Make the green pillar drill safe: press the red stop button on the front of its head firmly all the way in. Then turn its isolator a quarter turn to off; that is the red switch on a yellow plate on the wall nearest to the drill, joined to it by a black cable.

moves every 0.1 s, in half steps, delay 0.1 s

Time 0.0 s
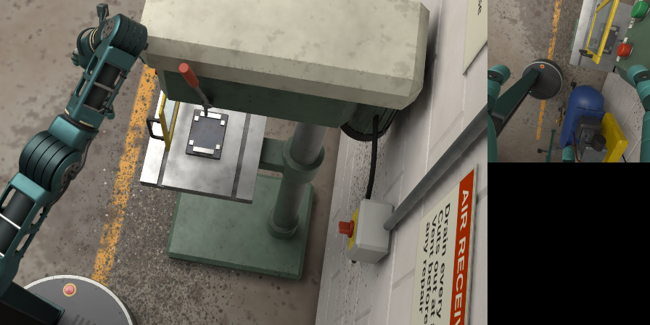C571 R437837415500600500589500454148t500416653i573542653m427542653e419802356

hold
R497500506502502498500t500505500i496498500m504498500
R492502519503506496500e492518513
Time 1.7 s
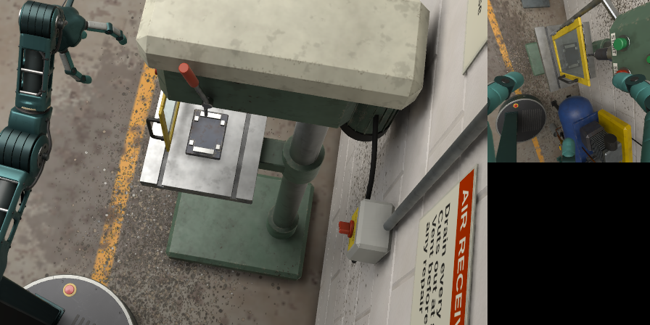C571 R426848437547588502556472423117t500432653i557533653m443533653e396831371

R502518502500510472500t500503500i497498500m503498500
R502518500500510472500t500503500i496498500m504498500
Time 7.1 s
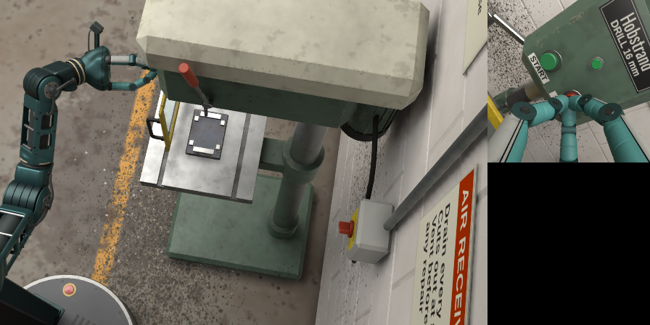C571 R456858431599511505509450414000t500492653i506503652m494504652e390878358

R557502491i496498498
Rm504498498
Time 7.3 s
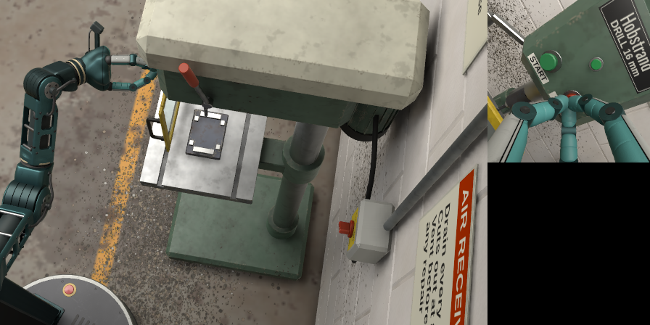C571 R456858431599510505509450414000t500492653i506503652m494504652e390878358

hold
Rt500503498
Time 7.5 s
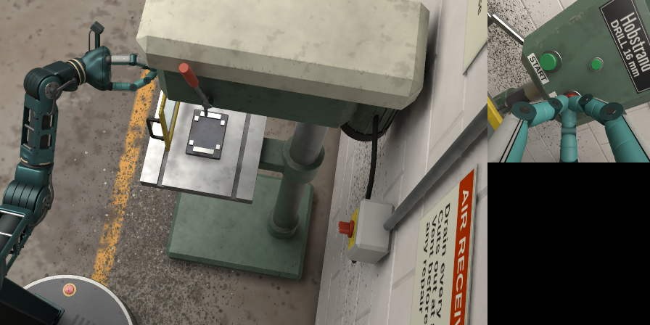C571 R456858431599510505509450414000t500492653i506503651m494504651e390878358

R547502492t500500499i500500499m501500500
R531502494t500488500i512507502m489506502
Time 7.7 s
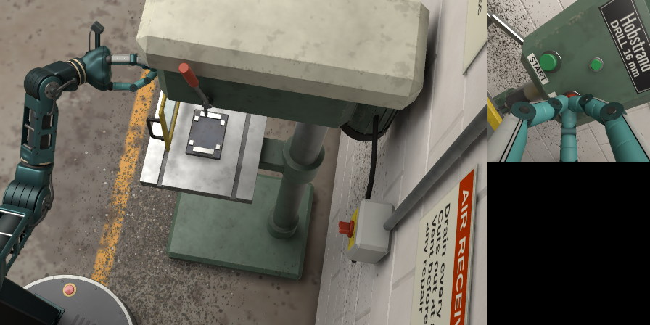C571 R456858431599510505509450414000t500492652i506503651m494504651e390878358

R508502497t500481500i525514502m476514502
R478502499502498500500t500474500i529517503m471517503
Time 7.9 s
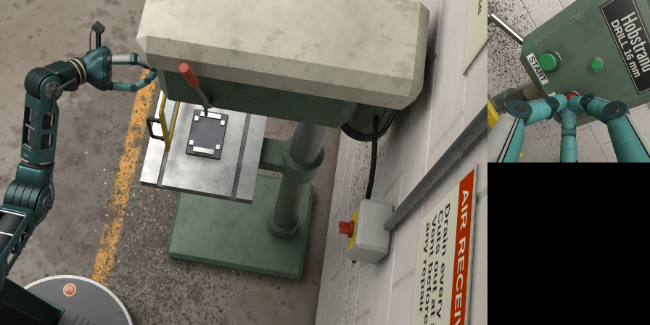C571 R456858431599510504509450414004t500485652i507504649m493504649e390878358

R459504493506492499500i529517504m470517504
R450506484508486501500i516509501m485509501
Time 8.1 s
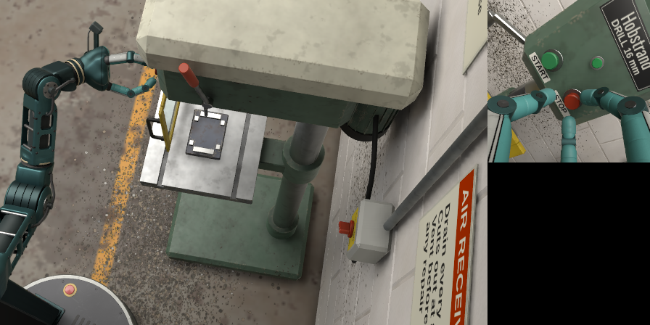C571 R454859431599510505509451413046t500469652i527515652m473516652e388879358

R448508473512482500500i503502500m497502500
R455512462514478500500i498499500m502499500
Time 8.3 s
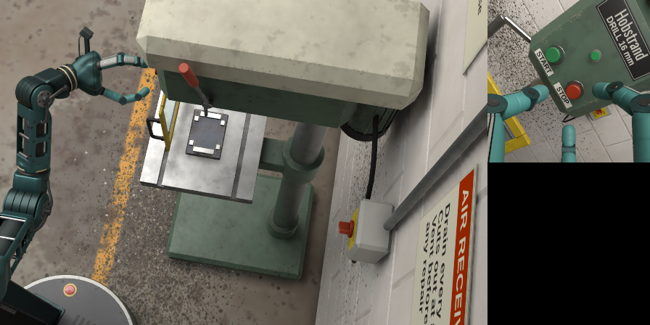C571 R451859430599510509513453413062t500464652i535520653m464521653e386883356

R468522444516478500500i497498500m503498500
R484528425518478502500
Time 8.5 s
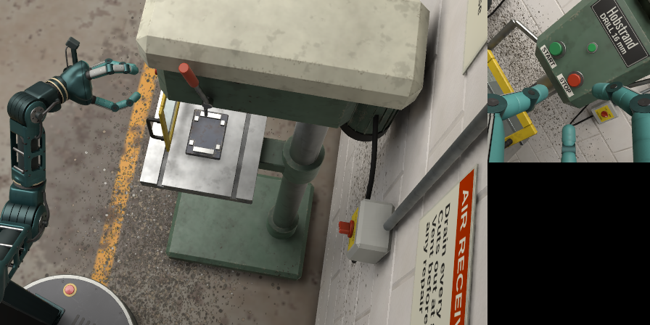C571 R444861425597510520522459412061t500463652i534520653m465520653e384889351

R498530409522478501500t500501500i498499500m502499500
R509530402524478501500
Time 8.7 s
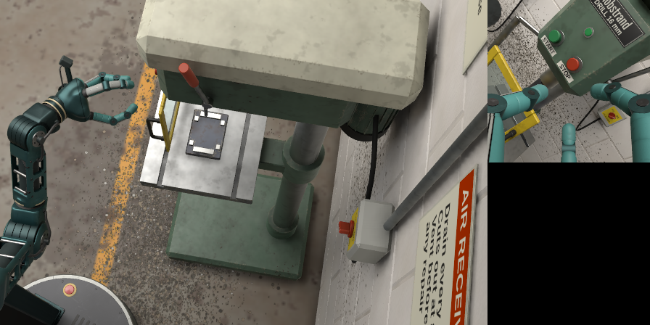C571 R442864418595509529530465411060t500463652i533519653m467519653e384898342

R525530400526482501500
R544528404527486503500
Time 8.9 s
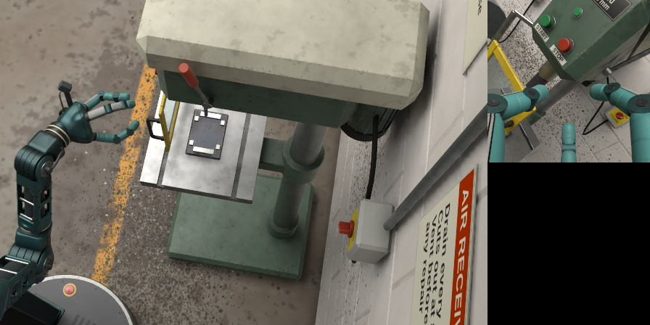C571 R443866410593507535536471411058t500464652i533519653m467519653e384906330

R561524409527490503500i499499500m501499500
R572522420527492503500
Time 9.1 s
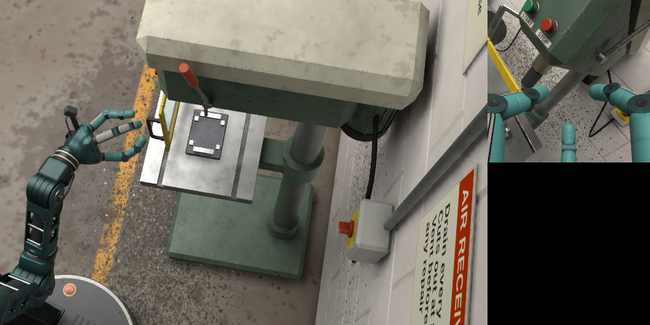C571 R448870398591503542542482411057t500464652i532519653m468519653e385911318

R580518431525494503500
R585516438525498503500
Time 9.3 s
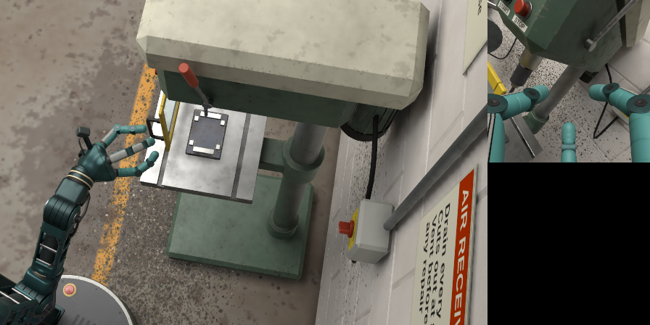C571 R456872390589500545545491411056t500464652i532518652m468518653e386914308

R588512444527502503500
R590512448527504505500
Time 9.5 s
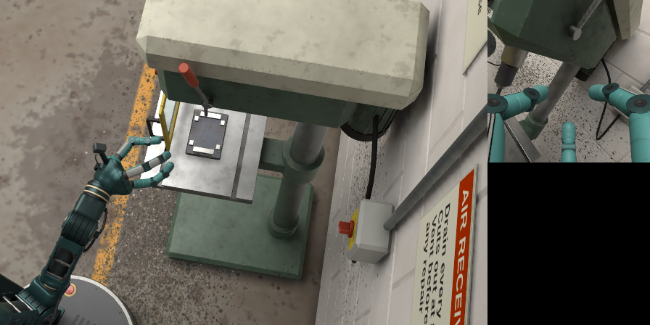C571 R465873383589497545545500411056t500464652i531518652m469518653e386915303

R594510449527504505500
R598508451527506505500
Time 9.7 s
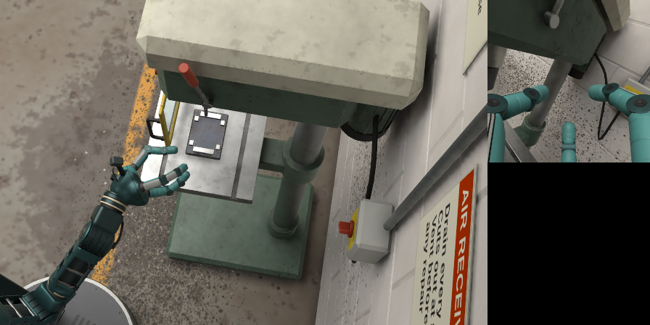C571 R474874378590494543544509411056t500464652i531518652m469518653e388915301

R600508451527510505500
R599506453527512505500
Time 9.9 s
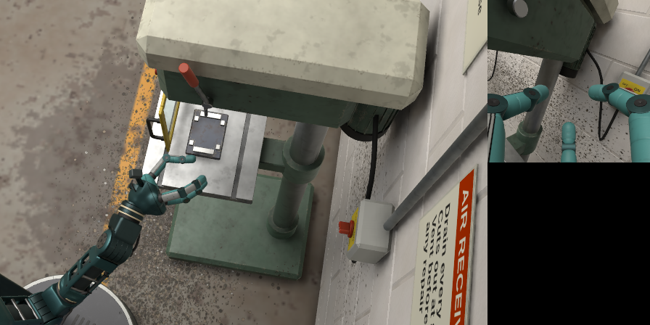C571 R485875372591491540541518411056t500464652i531518652m469518653e391915300

R597506453527512505500
R597506453529512506500
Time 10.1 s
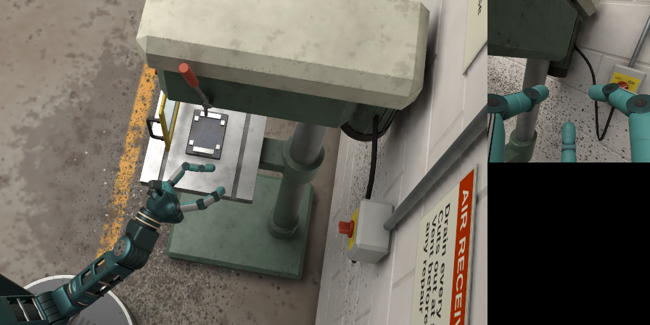C571 R495875367593489536537528411056t500464652i531518652m469518653e395914301

R597506453527512507500
R593504454527512507500
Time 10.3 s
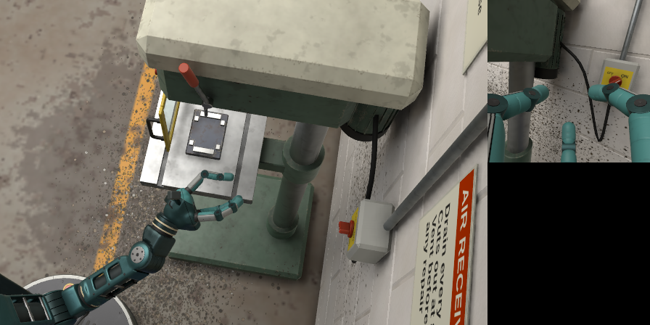C571 R506876362594488530533537413056t500464652i531518652m469518653e400912301

R591504454525514509500
R589506454525514509500
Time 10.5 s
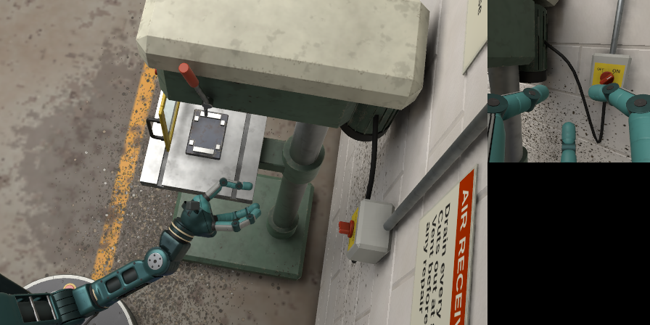C571 R515877357596487525528546416056t500464652i531518652m469518653e405910302

R585504455525512509500
R581504455526512511500
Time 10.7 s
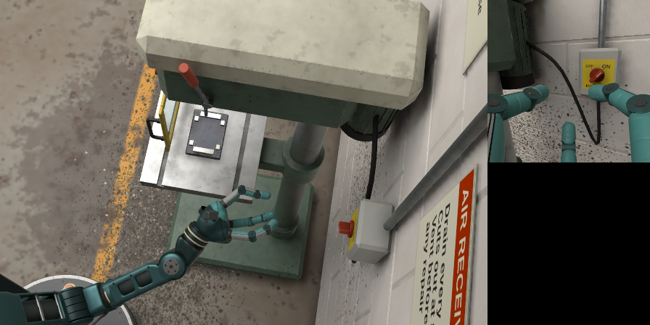C571 R525877352597489519522554419056t500464652i531518652m469518653e411908303

R573504460522510511500
R564504467517510510500
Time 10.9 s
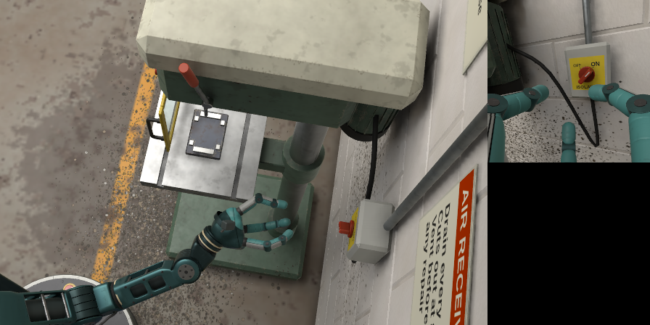C571 R533878347599491514517562424056t500464652i531518652m469518653e416905303

R550502479515506506500
R537500487511504505500
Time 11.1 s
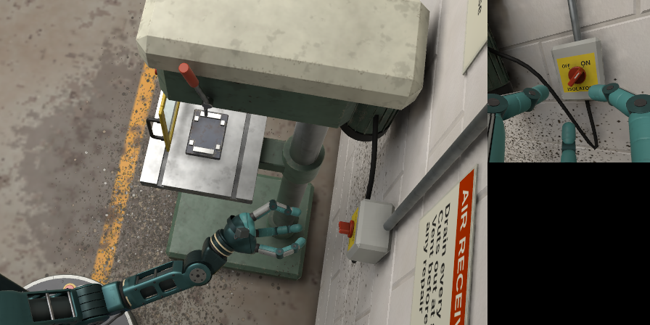C571 R540878344599493511513567427056t500464652i531518652m469518653e421901304

R521500493507504505500
hold
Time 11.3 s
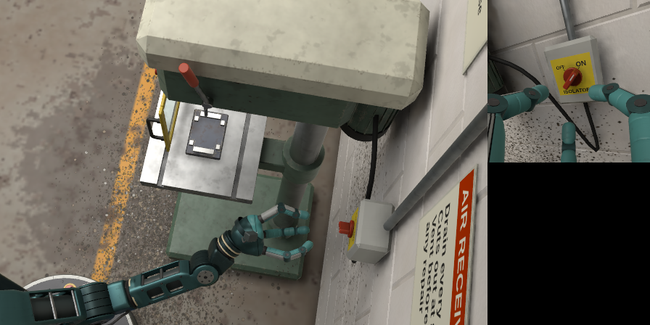C571 R543878343599494510511570429056t500464652i531518652m469518653e424899304

R500500500
hold
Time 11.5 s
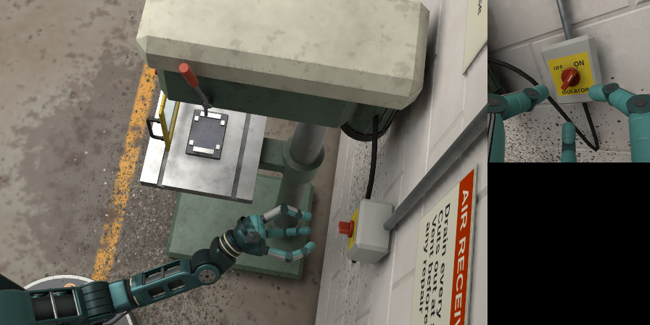C571 R544879342600495509509570430056t500464652i531518652m469518653e425898305

hold
R506498501t500504500i496497500m505497500
R515498504
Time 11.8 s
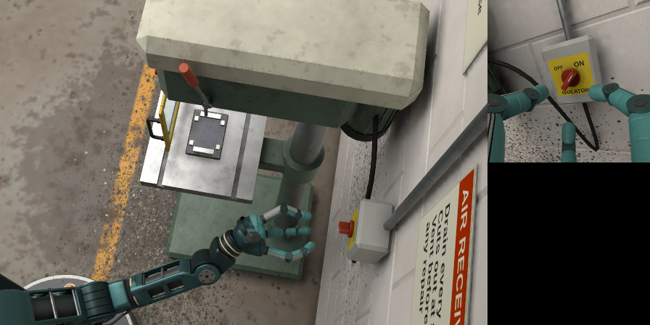C571 R543878342600495509509570430056t500464652i531518652m469518653e425898305

R525496505t500504500i496497500m505497500
R533498504t500504500i496497500m505497500
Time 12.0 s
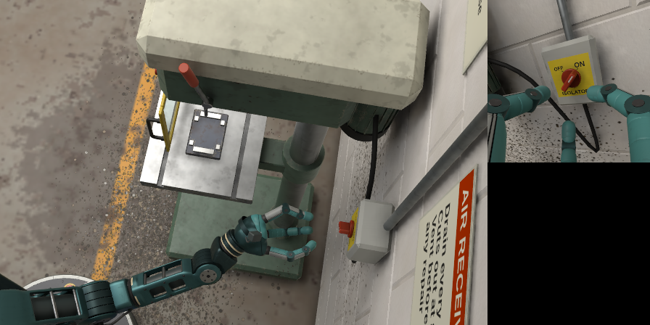C571 R545878343600495509510570430049t500467652i529516653m472516653e426897305

R541498505t500504500i496497500m505497500
R545498504t500504500i496497500m505497500
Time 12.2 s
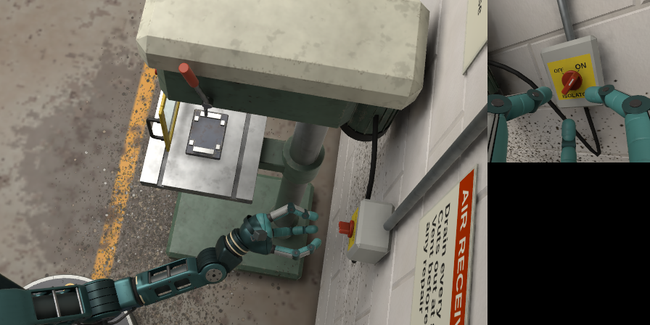C571 R548878343600495509510570430044t500469652i526515652m474515653e429895306

R545498502t500504500i496497500m505497500
R540498501t500504500i496497500m505497500
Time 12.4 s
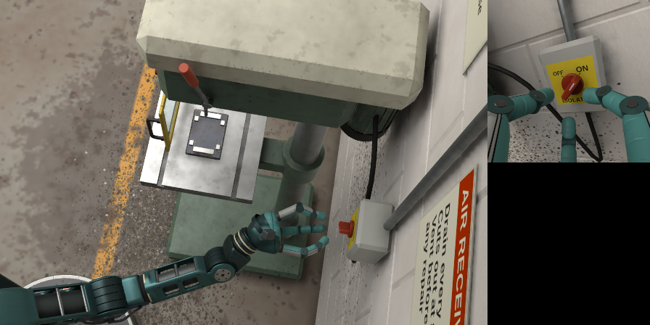C571 R552878344600495509510570430039t500471652i524514653m477513653e434890307

R534498500t500504500i496497500m505497500
R528498498t500504500i496497500m505497500
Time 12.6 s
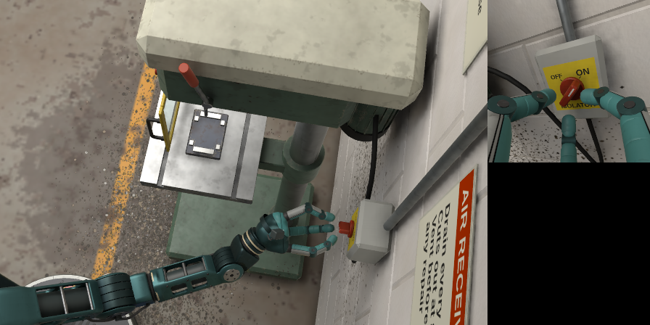C571 R557878344600495509510570430032t500474652i521512653m480511653e439885308

R520500497t500504500i496497500m505497500
R514500498t500504501i495497500m502499500
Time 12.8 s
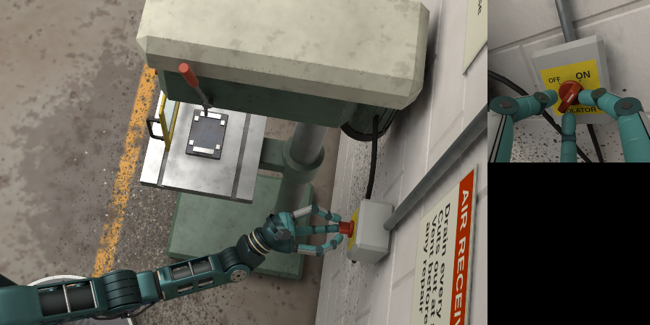C571 R560877344600495509510570430027t500477652i519511653m483510653e442880308

Rt500504501i495497500m500500499
Rt500505500i495497500
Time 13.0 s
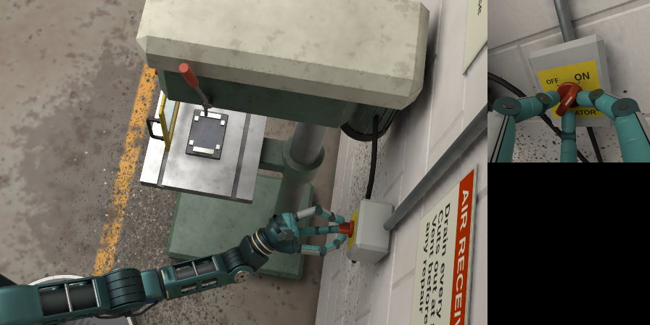C571 R562878343600495509509570430021t500479652i516509653m485509653e444876308

Rt500506500i495497500
Rt500506499i494497499
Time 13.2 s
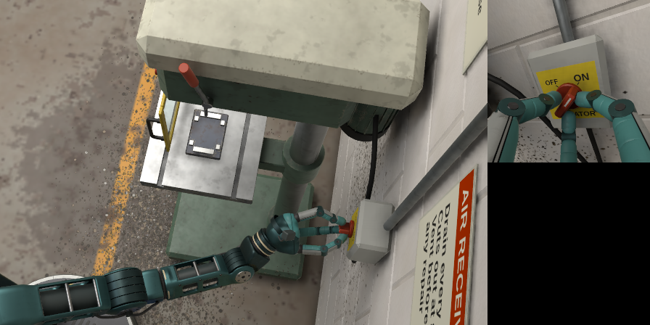C571 R562878343600495509509570430019t500482653i515508653m485509652e445876308

Rt500501499i493496499
hold
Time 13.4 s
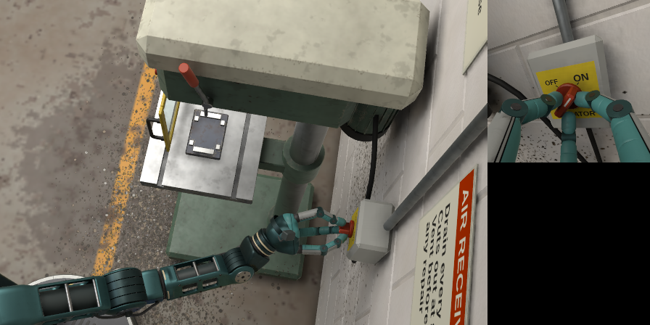C571 R562877343600495509509570430018t500483654i514508654m484509652e445876308

Ri492495498
Ri491495498
R501498504494498501500t500503499i494497497
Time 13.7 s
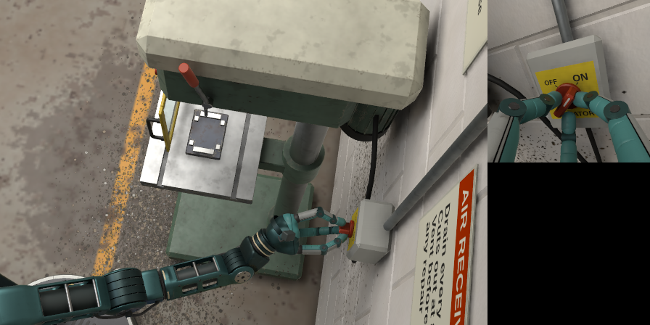C571 R562878343600495508509570430017t500482653i512507655m484509652e445876308

R501496504486498502500t500514494i481489488m514492493
R501496504478498503500t500525486i469482474m527485481
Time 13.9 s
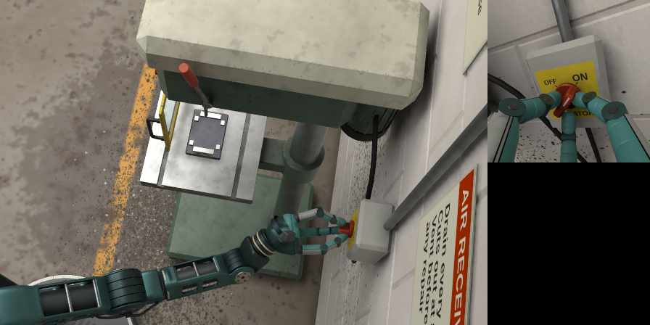C571 R562878343600496509509570429017t500481653i512507655m484509652e444876308

R499496506470500504500t500532479i461478463m532482473
R497494508466498502500i463479465m523487480
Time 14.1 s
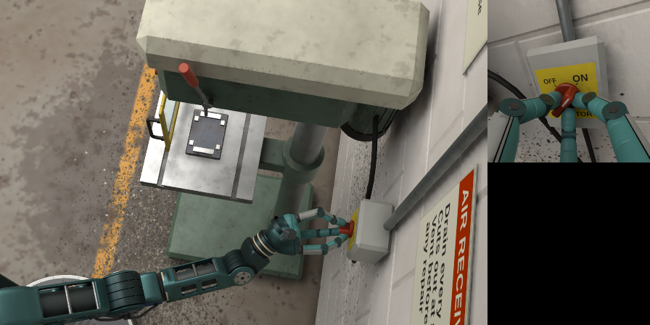C571 R562878342600498509508565424008t500481653i510506654m494504647e443878307

R497494510466498502500i467480469m519489484
R497494510468498502500m521488482
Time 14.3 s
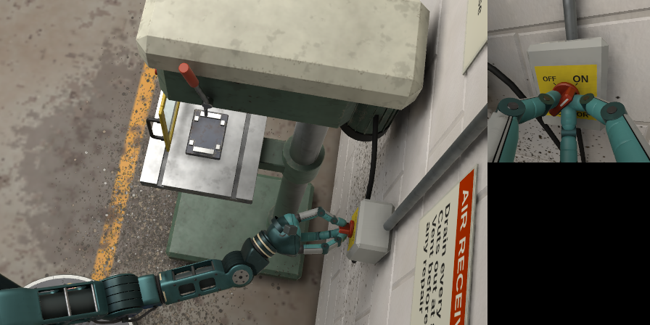C571 R562878342600501508506556417005t500480653i507504652m496502646e442880306

R497494510468498502500i468480470
R497494510466496504500
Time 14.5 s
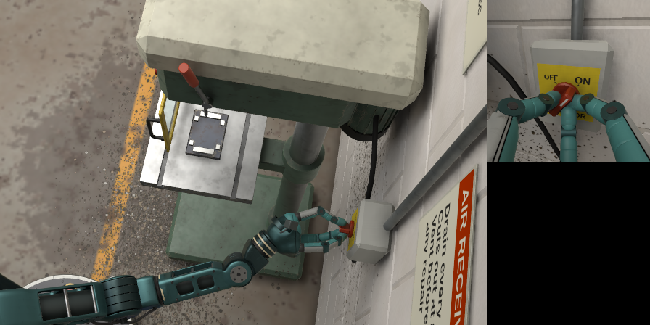C571 R562877342600503508505547412005t500480653i507504652m496502646e442881306

R498496512466496504500
R498496512464498505500i468481471
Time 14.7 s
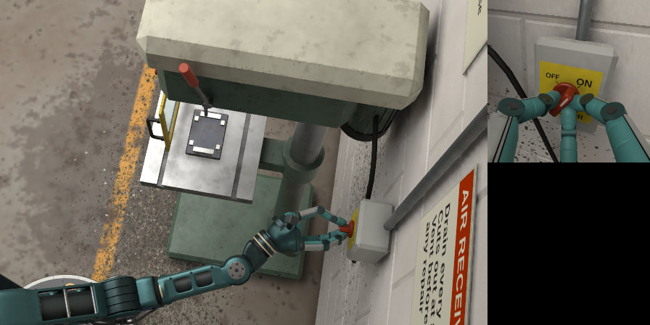C571 R562877342600506508505537407005t500480653i507504652m496502646e441882305

R498496512462498505500
R498498512462496505500i469480471m520487481
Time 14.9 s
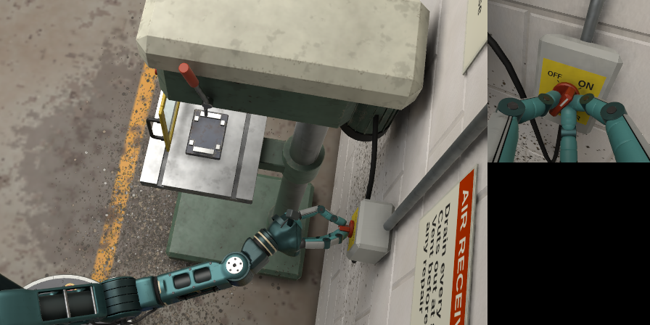C571 R562877342599509506504526404005t500480653i507504652m496502646e442881305

R498498512460496505500i469480471m520487481
R498498512458496505500i469480472m520486481
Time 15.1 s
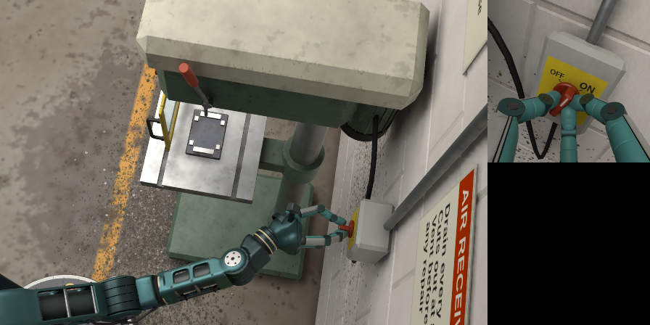C571 R562877342599511505503516401005t500480653i507504652m496502646e442881306

R498500512458498505500i469480472m520486481
R498500512459498507500i469480472m520486481
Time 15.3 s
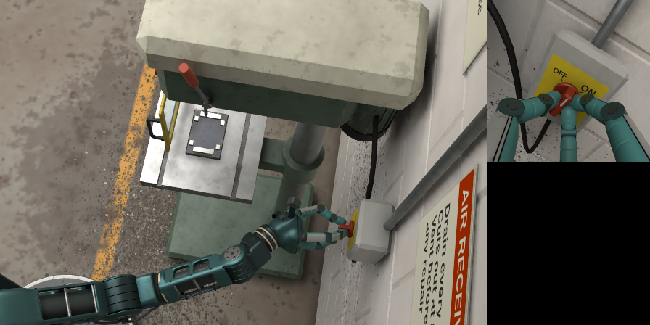C571 R562876342599514504504500400005t500480653i507504652m496502646e443879306

R498502512459496507500i470480472m520486481
R498502512459496507500i470480472m520485481
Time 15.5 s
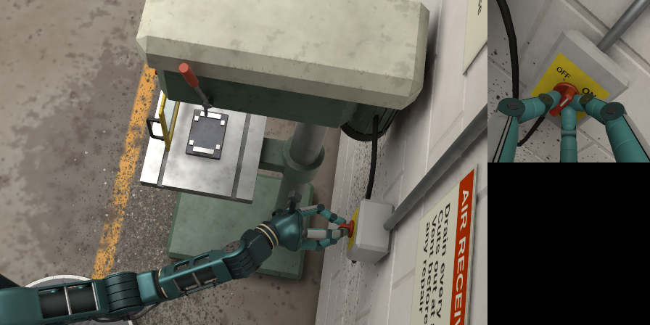C571 R562876342599517501503486401005t500480653i507504652m496502646e444878307

R498504512459496507500i470480472m520485480
R498504512459498507500i470480472m520485480
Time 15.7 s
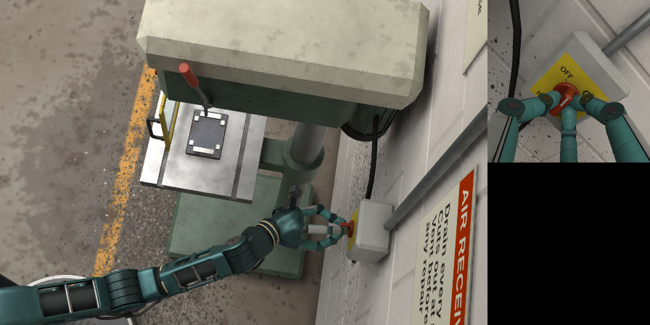C571 R562875342598519499504472404005t500480653i507504652m496502646e445876309

R497504510459498507500i470480472m520485480
R497506510459498509500i470480472m520484480
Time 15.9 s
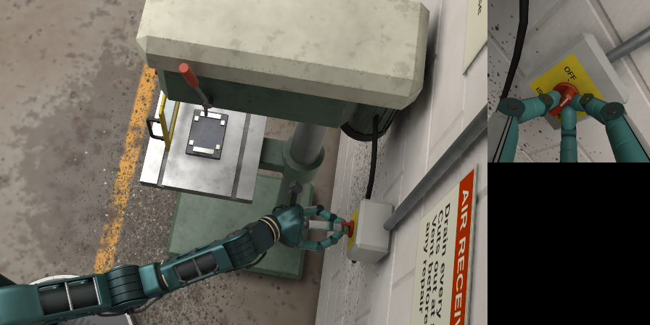C571 R562875342598520496505459409005t500480653i507504652m496502646e446873310

R497506510459496509500i471480473m520484480
R497508510461496509500t499534478i471480473m520484480
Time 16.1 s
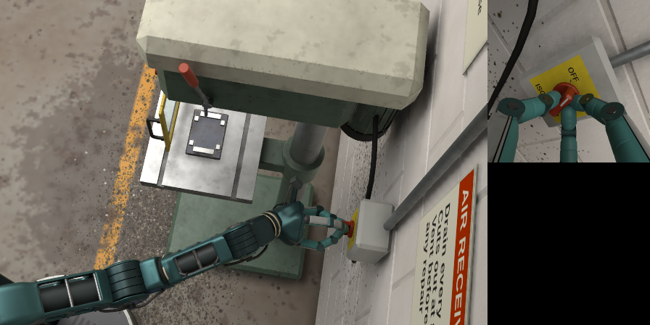C571 R562875342597522493505447415005t500480653i507504652m496502646e447870312

R497508508461498509500t499534478i471480473m520484480
R497508508463498509500i471480474m520484480
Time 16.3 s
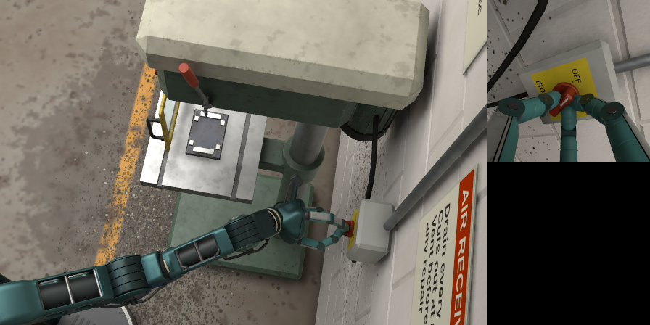C571 R562875343597523490507436423005t500480653i507504652m496502646e448867314

R497508508467498508500t499534478i471480474m520483479
R497510506475498507500t499534478i472480474m520483479
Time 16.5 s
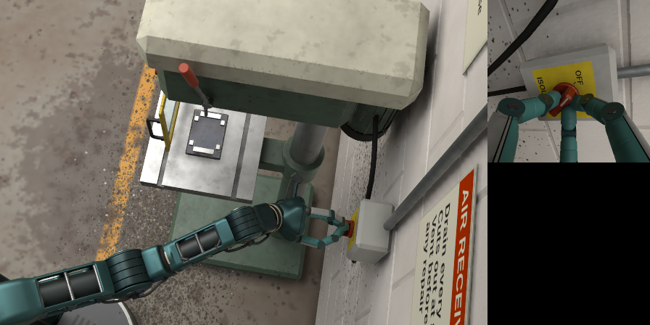C571 R562874343596523487508427432005t500481653i507504652m496502646e448864316

R497510504483498506500t499534478i472480475m520483479
R497510504489498506500t499534478i471479474m521488482
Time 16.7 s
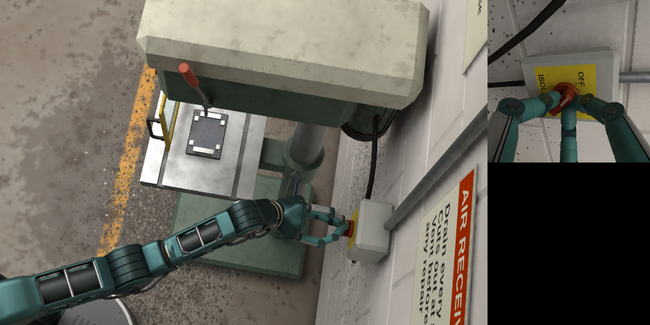C571 R562874343596524484509421439005t500480653i507504652m496502646e449861318

Rt499534478i472479474
Rt499535478i472479474
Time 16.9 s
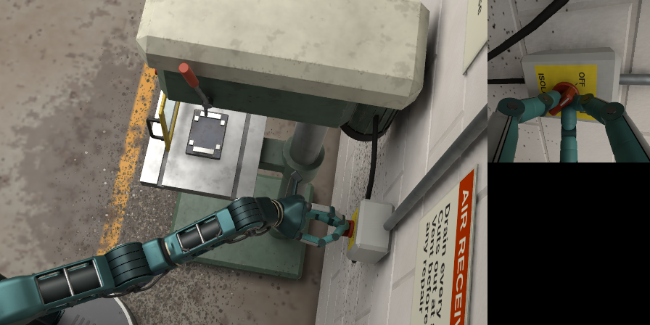C571 R562874343596524483510419442005t500480653i507504652m497502646e449860319

Rt499535478i472479474m521488481
Rt499527485i478484482m516491487
Rt500510496i492494495m506497496
R495510505t500499500i501500500m499500500
Rt500499500i501501500m499501500
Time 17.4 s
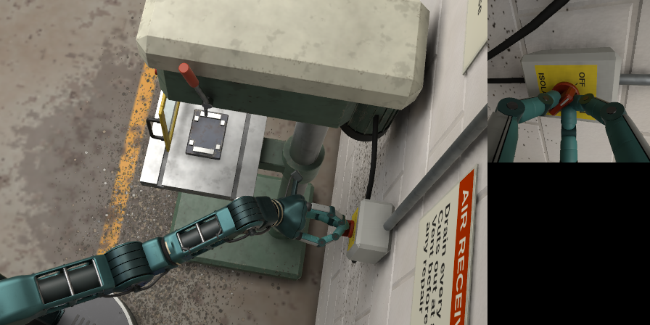C571 R562874343596524483510419442005t500480653i507504652m497502646e449860319

R493510505t500499500i501501500m498501500
R491508507t500498499i501501499m498501500
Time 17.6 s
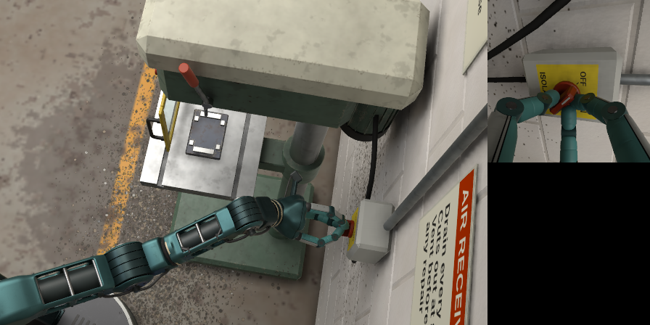C571 R562875343596524483510419442009t500478654i509505653m496502647e449860319

R489506508t500495499i505503499m494504502
R481504511t500491499i515508498m486508504
